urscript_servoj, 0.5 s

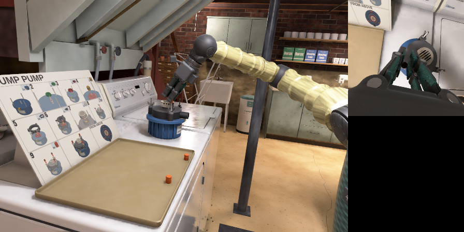R joints 150 80 50 124 79 83 59, 643 -481 191, 52 -16 -84, -30 -95 0, 15. Torso joints 561. Camera 539 472 342, 8 -97 -24, -99 -10 7
servoj([2.6097, 1.4019, 0.8658, 2.1618, 1.3841, 1.4496, 1.0233])
rq_move(222)
set_torso([0.561])

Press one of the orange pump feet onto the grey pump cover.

servoj([2.6008, 1.4051, 0.8576, 2.1663, 1.3723, 1.4391, 1.0287])
rq_move(240)
